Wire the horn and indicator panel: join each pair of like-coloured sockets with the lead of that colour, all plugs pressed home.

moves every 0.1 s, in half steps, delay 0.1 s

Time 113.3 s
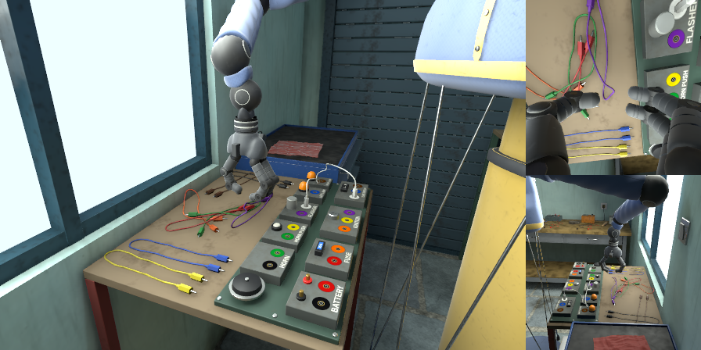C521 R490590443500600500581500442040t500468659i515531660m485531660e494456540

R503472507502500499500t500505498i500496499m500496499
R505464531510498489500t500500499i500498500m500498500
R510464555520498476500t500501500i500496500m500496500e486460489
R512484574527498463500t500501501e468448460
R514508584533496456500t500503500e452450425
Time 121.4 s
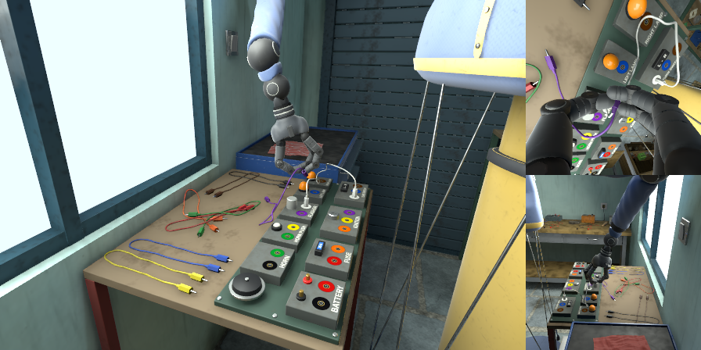C521 R534585474530594483595470503000t500491659i515500657m485518662e522436576

R558496458457518518500e643534599
R558500460462518522500e638534584
R556502459466516527500e629536570
R552504460471518529500e616536554
R545508468477516526500e589534536
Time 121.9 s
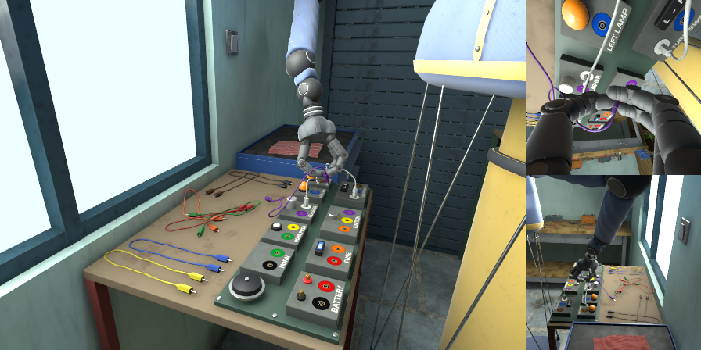C521 R548585463508586449599488497000t500491659i515500657m485518662e552446594

R537510474482514524500
R533512476486512522500
R534512478488512521500
R535516480489512523500
R534528478491510519500m500474484e496558486
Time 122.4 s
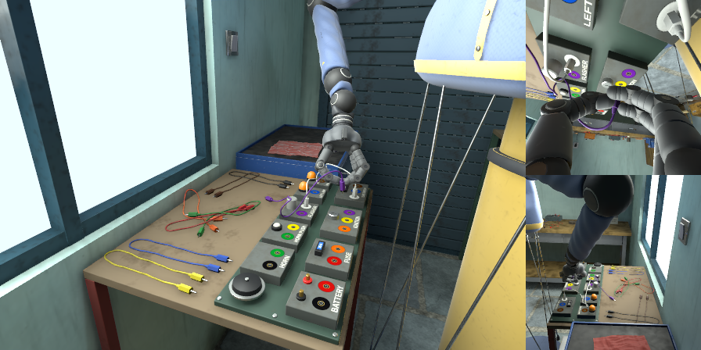C521 R556588456487578439599506487000t500491659i515500657m485518662e560454597

R534538478492508517500e466568469
R524534485495506513500t500518488i500491493m500475485
R513520494i500490493
R506508499t500515491i500493495m500477487e515508504
R504504498t500512493i500495497m500480489e522502510
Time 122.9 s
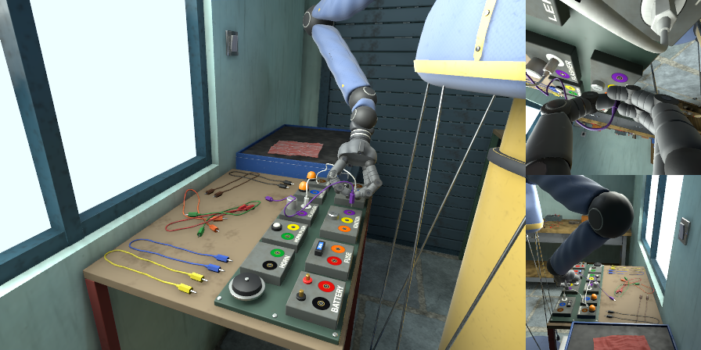C521 R563595452474572436597517480000t500490659i515500657m485518662e557469591

R504502498t500508495i500498498m500483490e516500506
R502500499m500483491e509496505
hold
hold
hold
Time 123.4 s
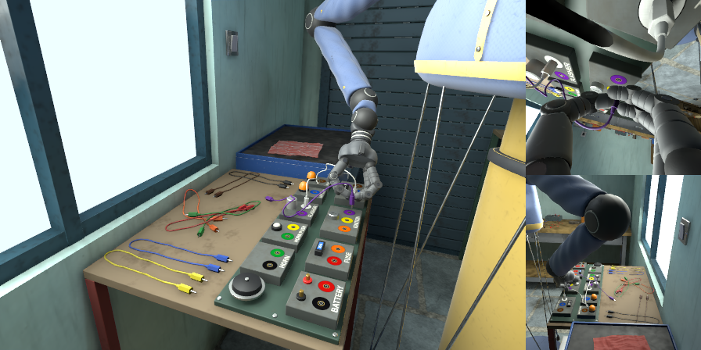C521 R563596452474572436597517480000t500489659i515501658m485517662e558470592

hold
R502502499497498503500e513498505
R499506498493496510500e527504510
R497508499492494510500e531506510
R500508500494496507500e524504509
R502508499e516504506
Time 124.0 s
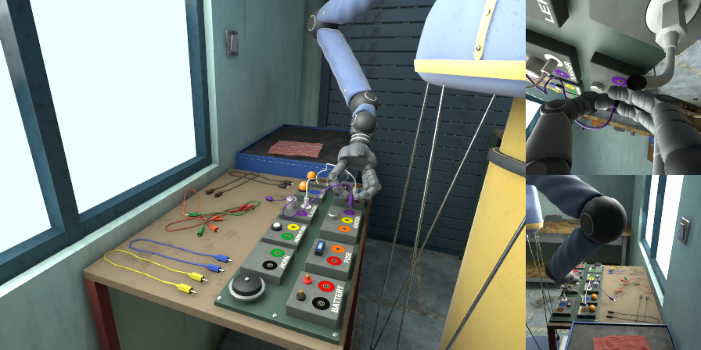C521 R562598452472567432596522482000t500489659i515501658m485517662e563472593

R501506497e516502506
R501502497e517498508
R504502498e517498508
R502502499e516498506
R502502499e514498507
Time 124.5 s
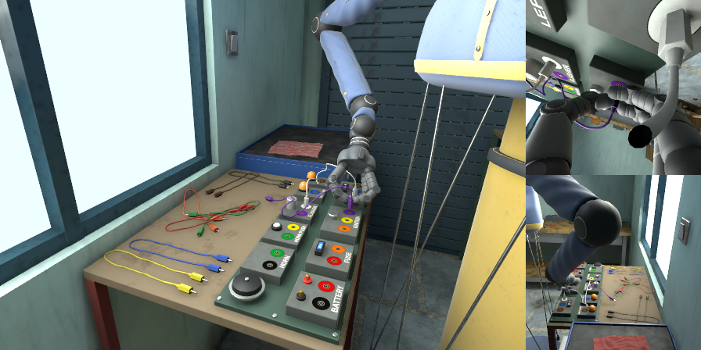C521 R562599452472567431596522482000t500489659i515501658m485517662e566473594

R502502499e514498507
R501502497e517498508
R502502499e516498506
R504506498e512502503
R501506497t500511493i500496497m500483490e511502504
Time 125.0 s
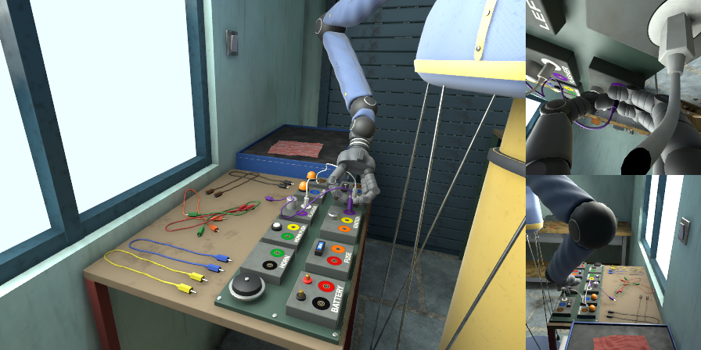C521 R562600452472567431596522482000t500489660i515501658m485517662e570474595

R502496499t500514492i500494496m500482489e501494502
Rt500514491m500481489
hold
hold
hold
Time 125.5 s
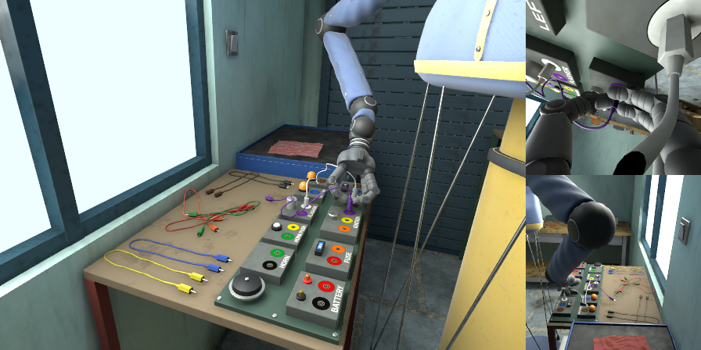C521 R562600452472567431596522482000t500489660i515500658m485517661e569474595

hold
Rt500512493i500496497m500483491
R501500497500498500500t500510494i500497498m500485492
R500500496e513498505
Rt500511493e519498507
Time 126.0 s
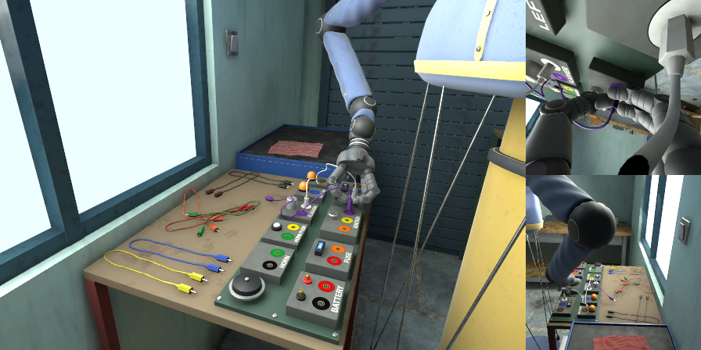C521 R562600451473567431596522483000t500489660i515500658m485516661e570474595

R504502498i500497497
R502502499498500501500t500512492i500496496m500484491
hold
R501502497t500514491i500494496m500482490
Rt500517489i500493495m500480489
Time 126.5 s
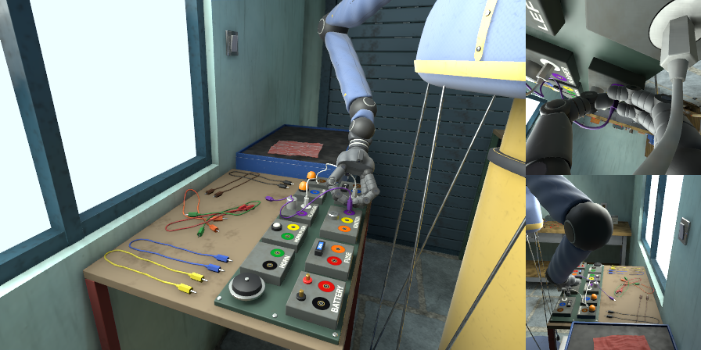C521 R562600452472566430596522483000t500489660i515500658m485516661e571474595

R504502498t500519487i500491493m500479488
R504504498t500521485i500489492m500477486
Rt500522484m500476486
R503506497
Ri500489491
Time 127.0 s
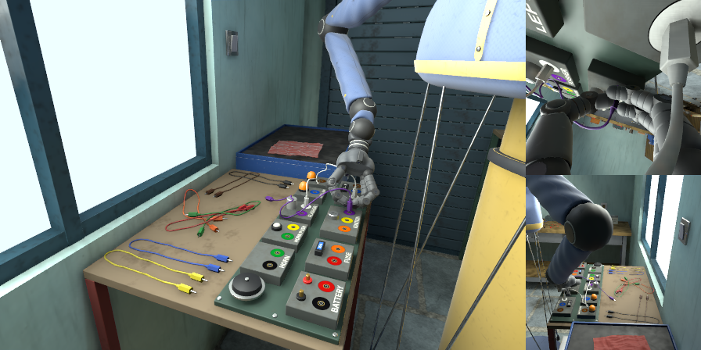C521 R562601451472566430596522483000t500490660i515499658m485517661e571475595

Rm500475485
hold
hold
R502500499502500499500t500523482m500477487
R502500499505500497500
R502502499508500498500
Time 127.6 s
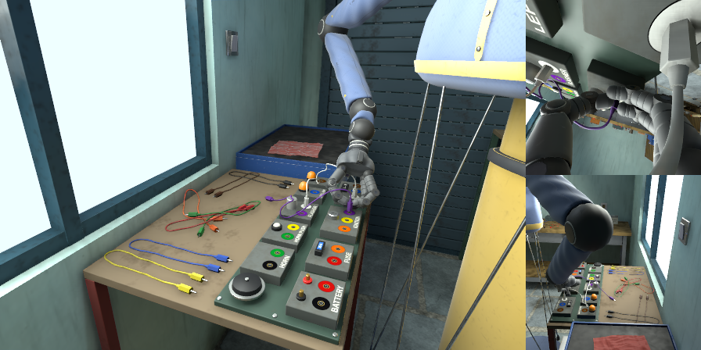C521 R562601452473567431596522483000t500490660i515499658m485517661e571475595

R502504499506500499500
R502504499504500498500
R502506499504500498500
R502508499506500499500
R502508499506500499500
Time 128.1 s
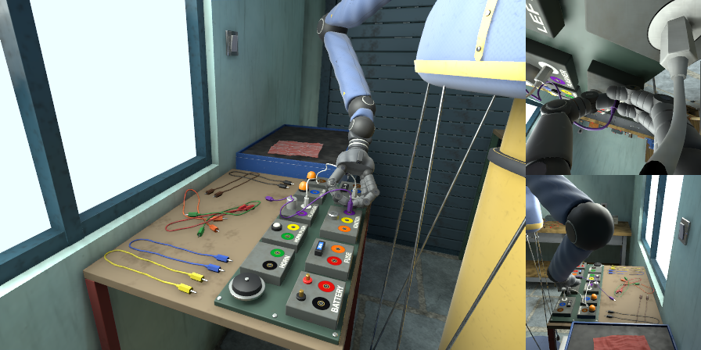C521 R562602452474571434597520484000t500490660i515499658m485517662e570475595

R504506498508500498500
R503506497
R501506497504500498500
R501506497
hold
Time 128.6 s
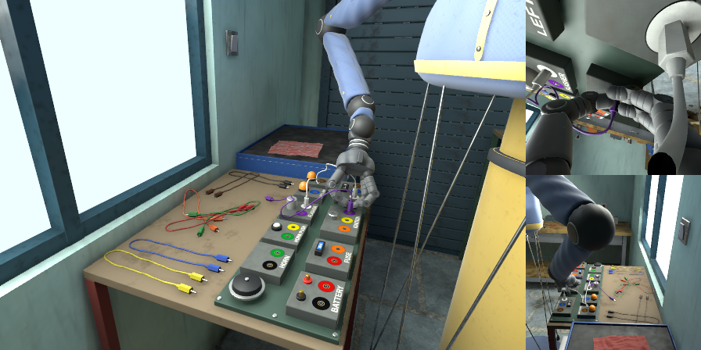C521 R562603452475574437597520485000t500490659i515499657m485518662e569475594

hold
R502504499t500515490i500493495m500483492
R503500501t500504498i500498499m500495499
R502498499t500499500i500501500m500501500
R504496498502500499500t500497500i500503500m500503500
R503494497507500497500t500496500i500504500m500504500
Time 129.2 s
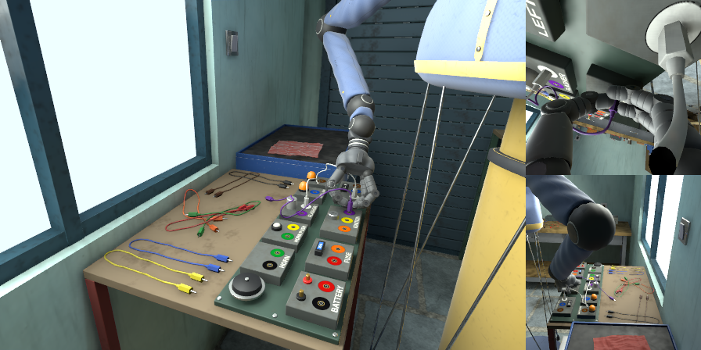C521 R562603452475574438597520485000t500490660i515500658m485517662e569475595

R504492494515500493500t500494499i500507500m500506499
R504488489528500485500t500491500i500516501m500507499
R503484488538500478500t500493499i500515502m500502499
R502484490536500479500i500511502m500498499
R501488493530500484500m500495499
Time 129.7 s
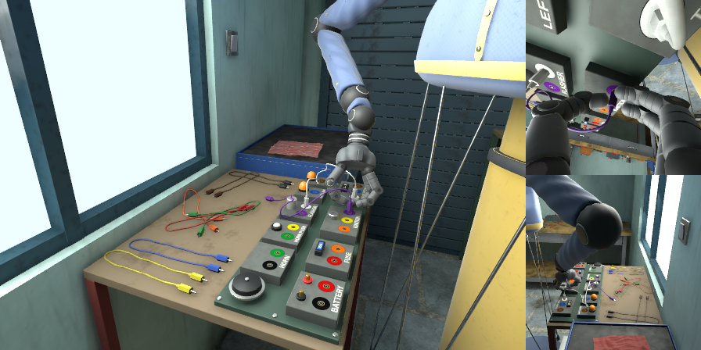C521 R563601451484587453599512488017t500480659i515514659m485525661e561476591

R504490494526500486500e398504446
R506490493526500484500i500501500e375504426
R504490494528500485500i500501500e365510408
R500490496528500485500e370516395
R498490496528498485500e380520388
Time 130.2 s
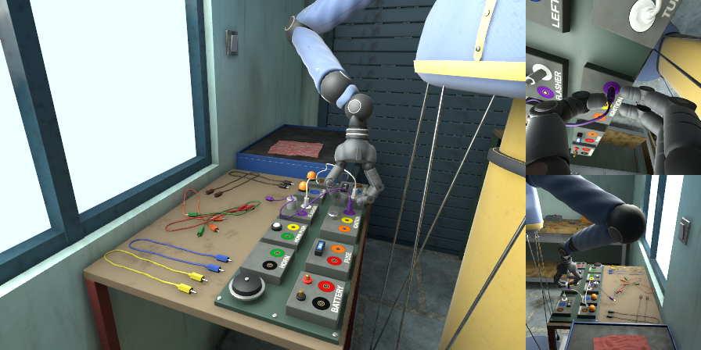C521 R563598450497597477599500488018t500479658i515519660m485520660e528480569

R499490498526498486500e398520389
R499494498520500491500e432514425
hold
R504498500
hold
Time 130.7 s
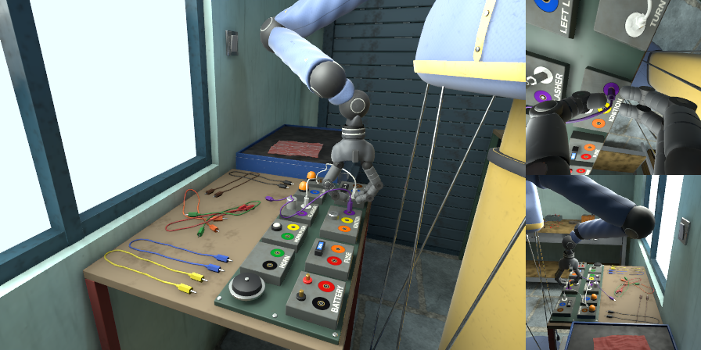C521 R563597450505599491599494488019t500479658i515519660m485520660e513484554

hold
hold
hold
hold
R506494495
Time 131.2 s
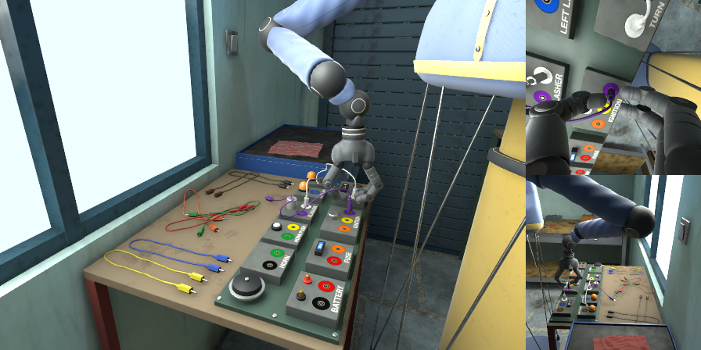C521 R563597450505600492599494489019t500479658i515519660m485520660e512484553

R512492492498500501500
R510496493
R505502497
R503506497
R503510497
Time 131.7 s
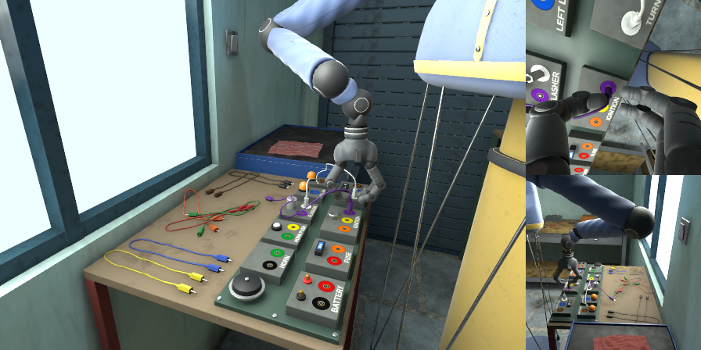C521 R564597449505599491599494489019t500479658i515519660m485520660e513485552

R502508499t500501500
R502508499
R504510498t500499503
R504510498t500497504
R504510498t500496505
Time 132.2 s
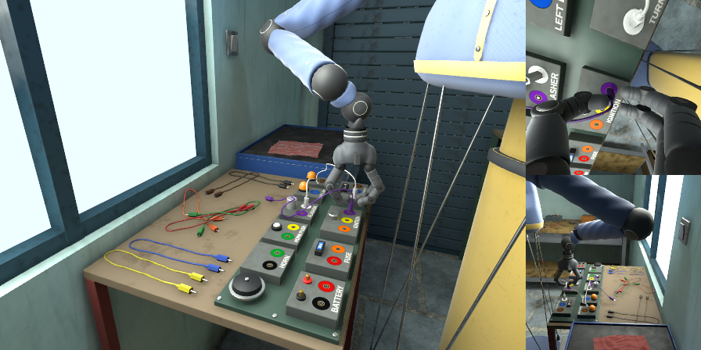C521 R564598449505599491599494489015t500482655i515519660m485520660e514485553

R504512498t500494506
Rt500493507
R505510497t500492508
Rt500491509
Rt500490510
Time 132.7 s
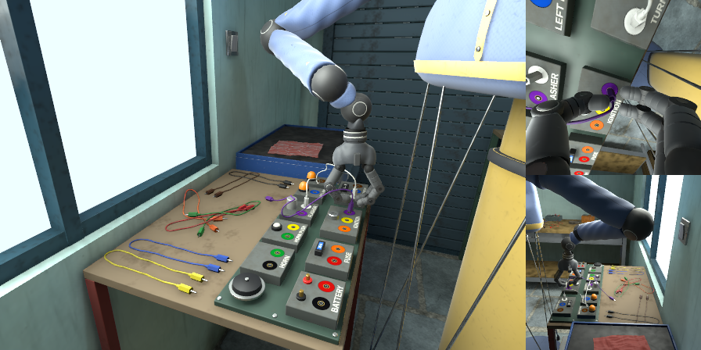C521 R564599449505600491599494489014t500483654i515519660m485520660e514486553

Rt500490511
R505512497t500489511
R506516499t500489511
R504516500t500490509
R504518500t500489509
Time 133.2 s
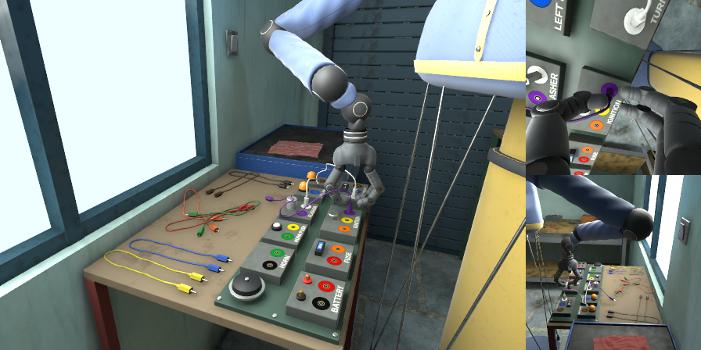C521 R564599449504600491599495489017t500481657i515519660m485520660e514486553

hold
R504516500501502497500t500488510
hold
hold
R502506499t500487511
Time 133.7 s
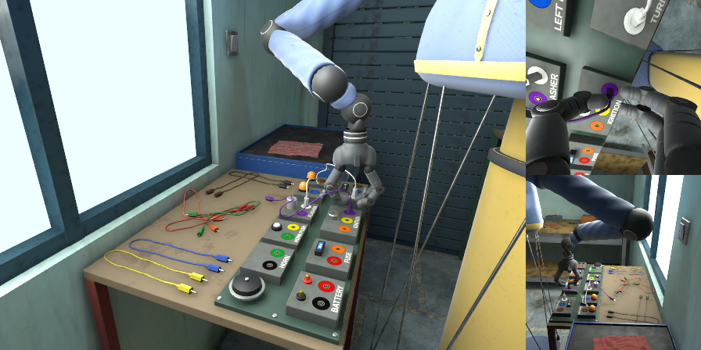C521 R564599449504600492599495488017t500481657i515519660m485520660e514486553

R500496500
R500498500t500487509
Rt500499499
Rt500508493
Rt500509493
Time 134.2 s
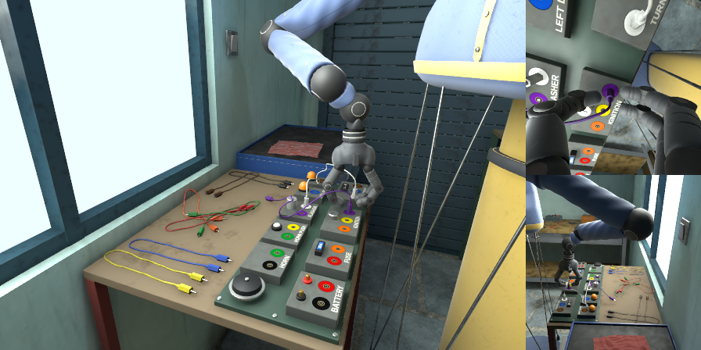C521 R563599449505600492599494488026t500471665i515519660m485520660e514486553

Rt500506495
hold
R501498497
hold
R503498497
hold
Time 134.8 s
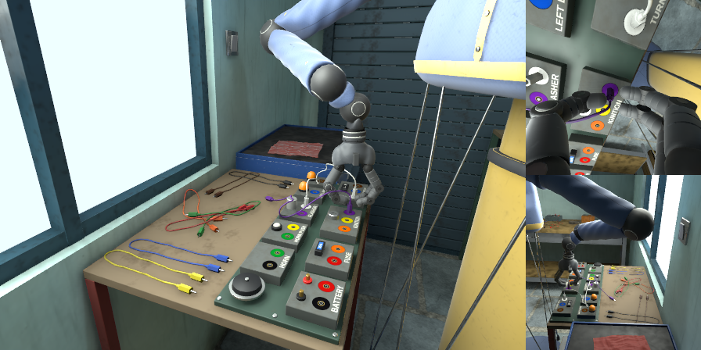C521 R564599449505599491599494488019t500478659i515519660m485520660e513485553

hold
hold
R497488499501500502500
R493476499e494478507
R495466498501500502500e489472505
R493460499501498502500e486468504
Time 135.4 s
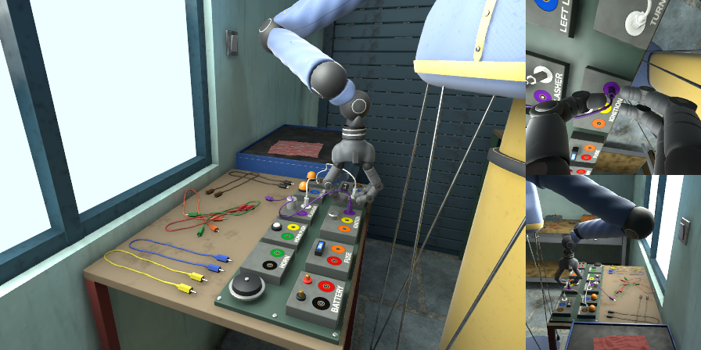C521 R563596449505600492599494488019t500478659i515519660m485520660e512484552

R478448510504494500500t500501500e478452501
R461442520511490499500e464436494
R436458534521480502500e447430467
R416480543531470501500e436438442
R413498545538466500500e432452425
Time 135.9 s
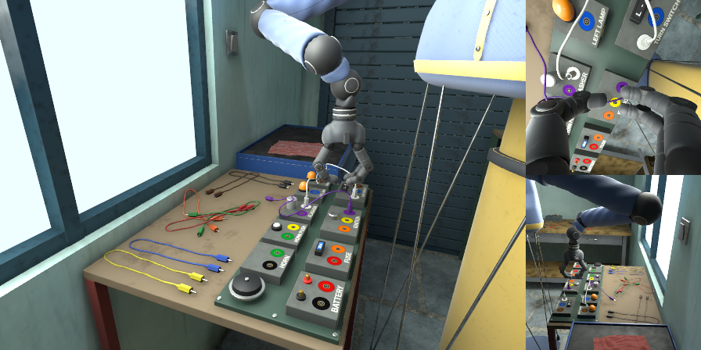C521 R551584456504600502600496500018t500479659i515519660m485520660e499467544

R416508543538464502500e424446403
R419516544539464504500e426454389
R419522544541466503500e433462379
R421528543541466503500e435462365
R423532542539468504500e444468356
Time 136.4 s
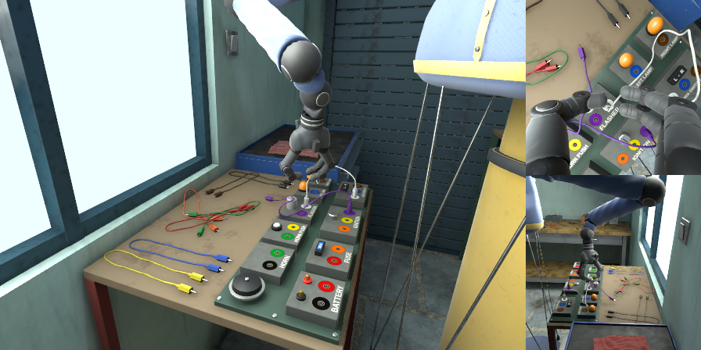C521 R527588469496593536595492530018t500479659i515519660m485520660e481455514

R427538543539470504500e456486353
R428546544539472504500e469508358
R438556542532478503500e482518380
R457560535521486502500e498538439
R476548524512492501500e508546488
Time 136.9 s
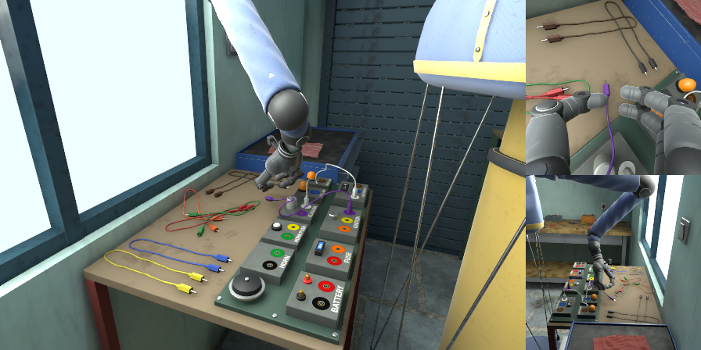C521 R508601481483577561585481548018t500479659i515519660m485520660e474458483

R493526514
R499510503
R504504498
R503500497
hold
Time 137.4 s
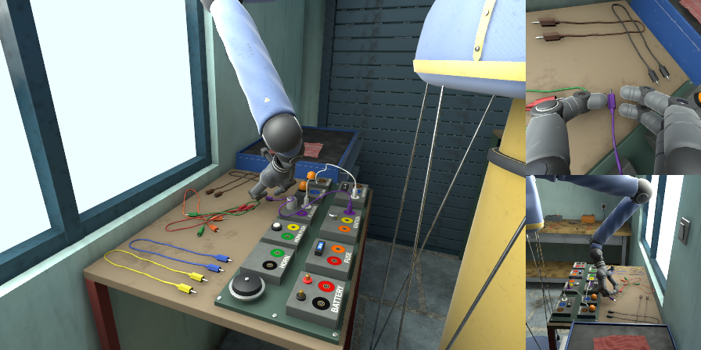C521 R506607484481575563584480550018t500479659i515519660m485520660e475462483

hold
hold
hold
hold
hold
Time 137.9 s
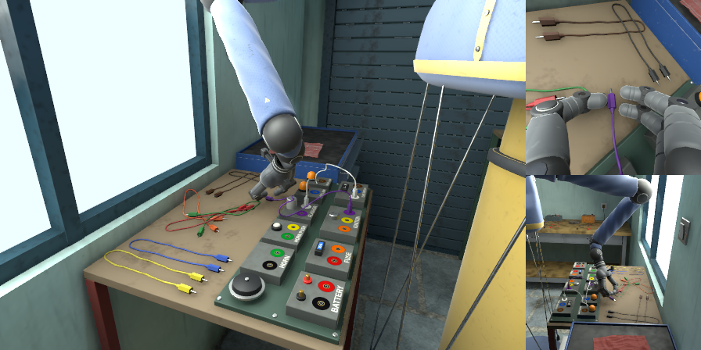C521 R506607484481575563584480550018t500479659i515519660m485520660e475462483

hold
R503506501501494502500e503512505
R504512500501488502500e507526506
R504514500e507524510
R505514502502496499500
R503514503
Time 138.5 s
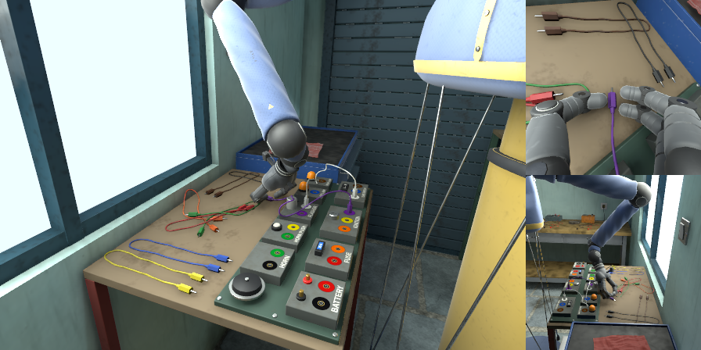C521 R506611485477575562581480554018t500479659i515519660m485520660e476467483

R503510501
hold
R504500498
hold
Rt500499500
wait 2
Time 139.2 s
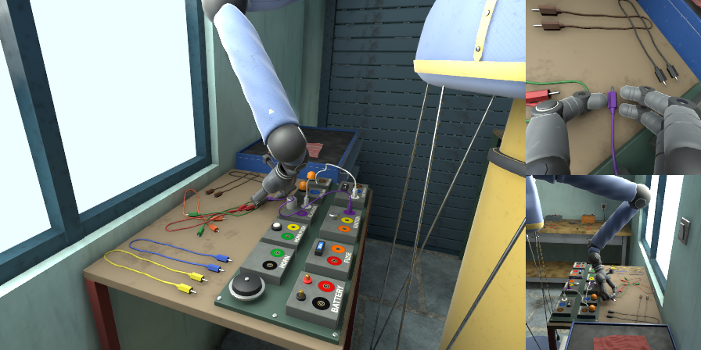C521 R506612485477575562581480555018t500479658i515519660m485520660e477468484

Rt500504500i500496500m500496500
Rt500505500i500495500m500495500
hold
Rt500504500i500495500m500495500
Rt500503500i500495500m500495500
Rt500503500i500495500
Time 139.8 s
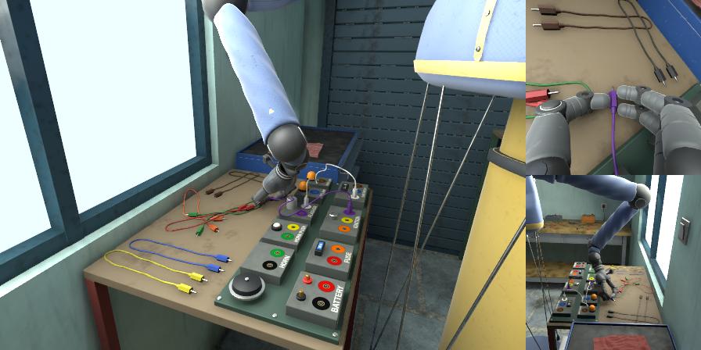C521 R507612485477575562581479555008t500485659i515512660m485517660e477468484

Rt500498500i500495500m500499500
Ri500495500
Ri500495500
Ri500495500
Rt500504498i500498498m500497499
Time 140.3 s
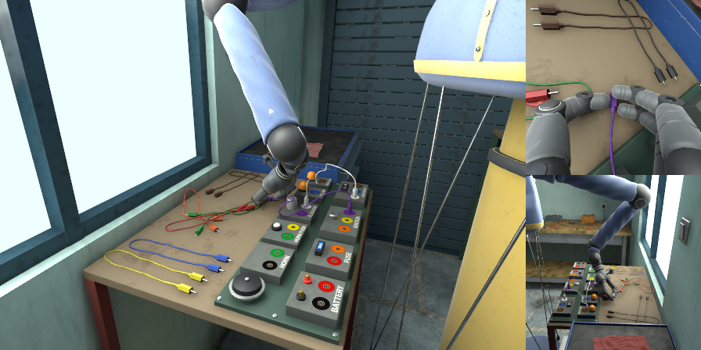C521 R507612485477575562581479555006t500483659i515505660m485518660e477468484

Rt500513493i500492494m500490495
Rt500520488i500487491m500483492
Rt500519487i500487491m500483491
Rt500518488i500489493m500482492
hold
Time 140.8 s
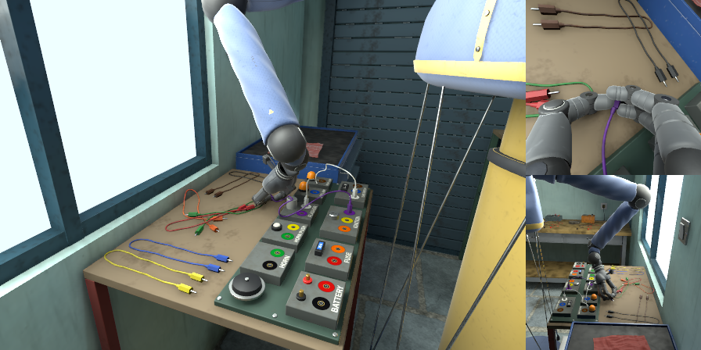C521 R506612485477575562581479555000t500490656i515499656m485516658e477468484

Ri500489494m500481492
hold
hold
R502484499
R503464497499500498500
R507436486500496491500t500516489i500491494m500483492e486440498
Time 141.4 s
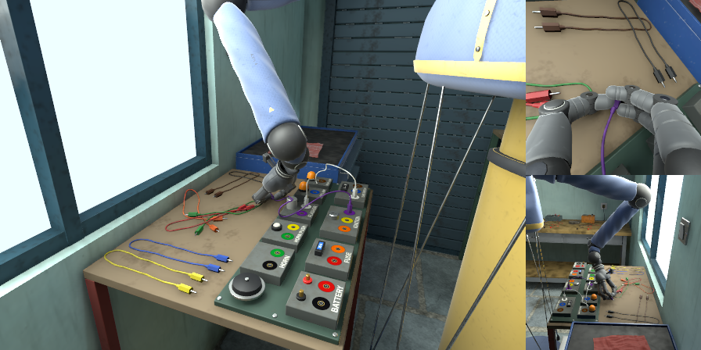C521 R507609485477575562581479555000t500490657i515498657m485516659e476465485

R511416477505486482500t500513492i500493496m500485494e481422478
R516420468512472468500t500510495i500496498m500488496e482426462
R518434463515462456500t500511493i500495497m500487495e486434451
R518452463514460449500t500514491i500493495m500485493e491446456
R519464465512458446500t500516489i500491494m500484492e493452461
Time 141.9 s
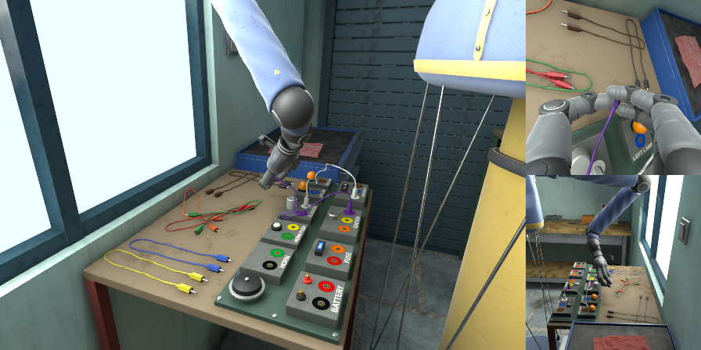C521 R510590477484576563552452571000t500489658i515499657m485515660e472446473

R519474465511456442500t500518487i500490492m500482490e495458465
R517478466509456443500t500519486i500488492m500480489e497468470
R519484465507458444500
R517486466505460445500t500520486
R518488467502460446500
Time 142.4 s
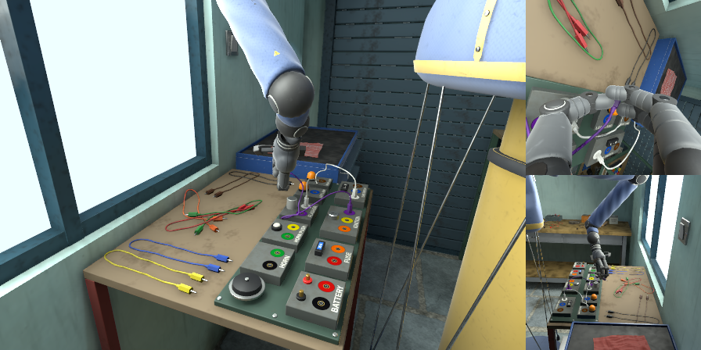C521 R515585468498575566488434575000t500490658i515498657m485516660e471439464

R518492467500460447500
R518496467499458445500
R520496467498458444500
R522498466496458444500
R522502466494460445500e502500475
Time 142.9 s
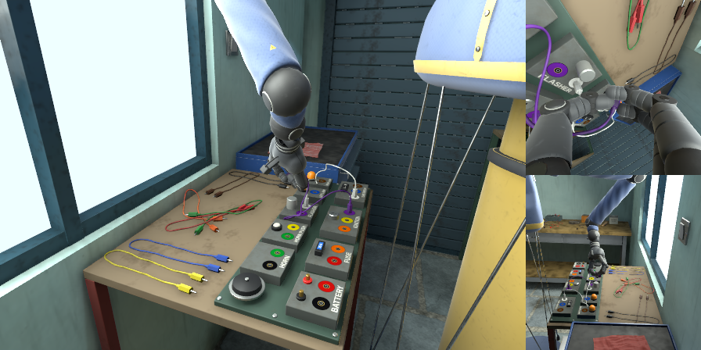C521 R521584459510574567430458558000t500490658i515498657m485516660e471439458

R522504468494460443500
R522506466491458442500
R522512466489460443500
R522518466488462446500
R520532467488468455500
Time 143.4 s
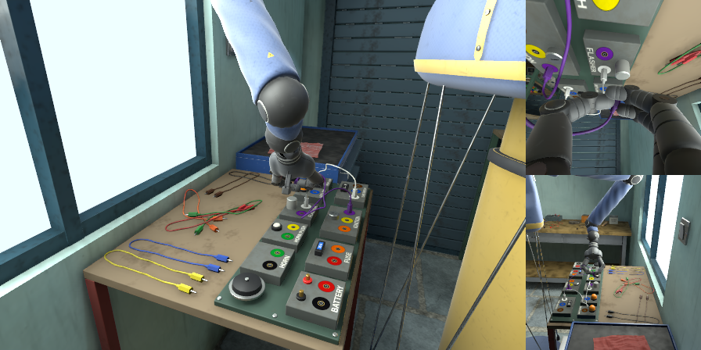C521 R527588450523570567404507525000t500490658i515498657m485516660e472442450

R519544469490476465500
R514534483496488482500
R506516493
R503506497498500501500t500518487m500480490
R502502499t500515490i500492495m500483492
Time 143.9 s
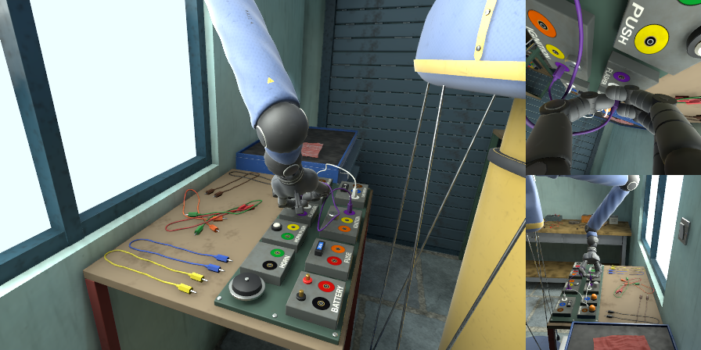C521 R529595446527569567404524514000t500490658i515498657m485516660e474449445

Rt500512492i500494496m500486493
Rt500509494i500497498m500489495
hold
hold
hold
hold
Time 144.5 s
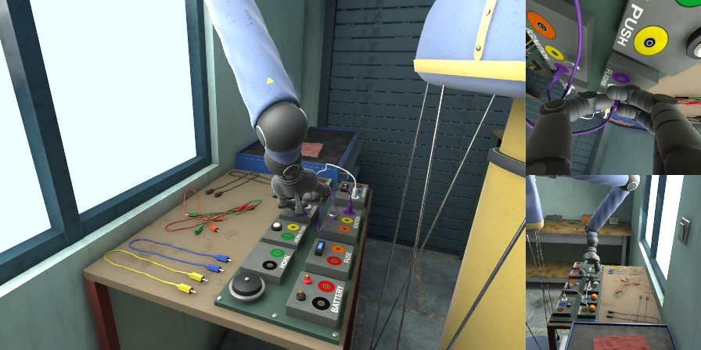C521 R529596446527569567404524514000t500489658i515499658m485516660e474449445

R503498497496500502500
R503500492491500504500
R503502492487500506500
R502502490486500504500
R503504492
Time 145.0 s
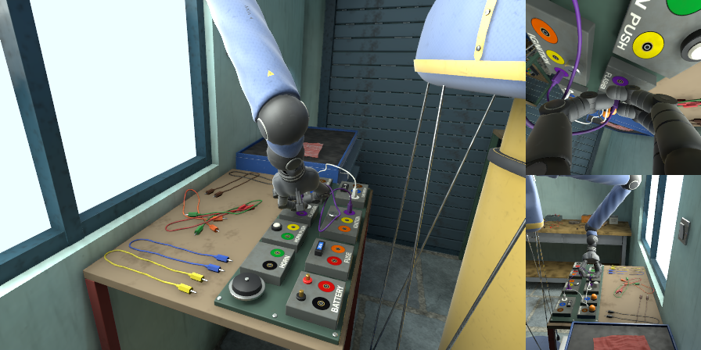C521 R529596444525575562403522512000t500489658i515499658m485516660e473448449

R503508497498500501500
R504506498
R502502499
R502502499
R502502499
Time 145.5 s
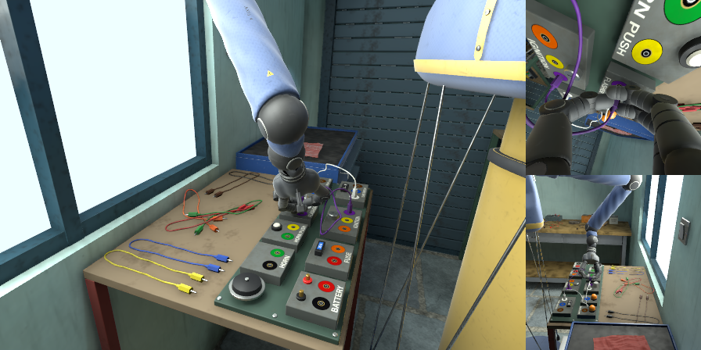C521 R529598444524576560403522511000t500489658i515499658m485516660e473448450

R502502499
R503502497
R503502497
hold
R502504499t500510494i500495497m500488495
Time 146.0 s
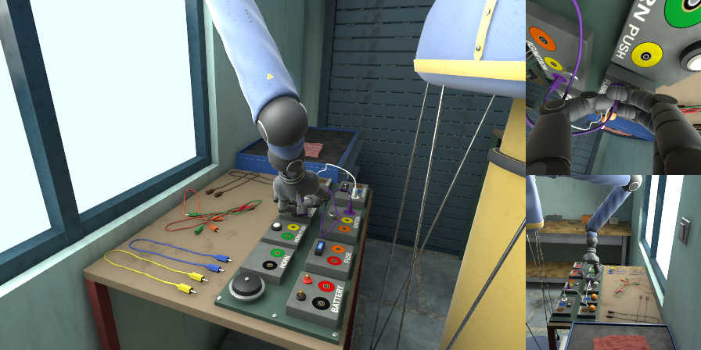C521 R530599444524576560403522511000t500489658i515499658m485516660e473449450

R502506499t500512492i500494496m500486494
R502496499t500515490i500491494m500484492
hold
hold
hold
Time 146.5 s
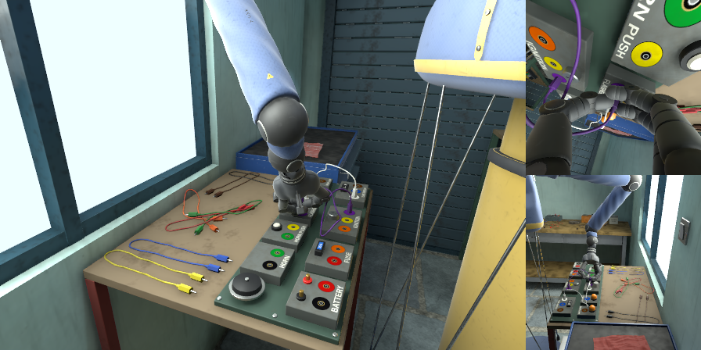C521 R529599444524576560403522511000t500490658i515498657m485516660e473449450

hold
hold
Rt500513492i500494496m500486494
R502498499498498501500t500509494i500497498m500489495
R502500499
hold
